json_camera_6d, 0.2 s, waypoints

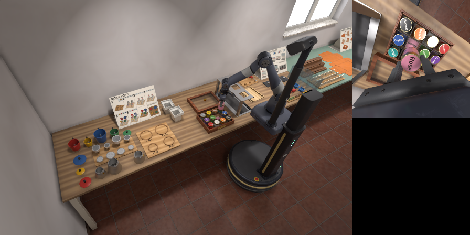R 405 -125 1940, -1 69 72, -30 68 -67, 49. Base. Camera 1510, 1 -70 -72
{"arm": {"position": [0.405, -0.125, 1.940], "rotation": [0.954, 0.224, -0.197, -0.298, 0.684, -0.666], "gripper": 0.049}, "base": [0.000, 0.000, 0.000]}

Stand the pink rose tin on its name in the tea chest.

{"arm": {"position": [0.398, -0.091, 1.969], "rotation": [0.973, 0.178, -0.147, -0.230, 0.696, -0.680], "gripper": 0.039}, "base": [0.000, -0.001, 0.000]}
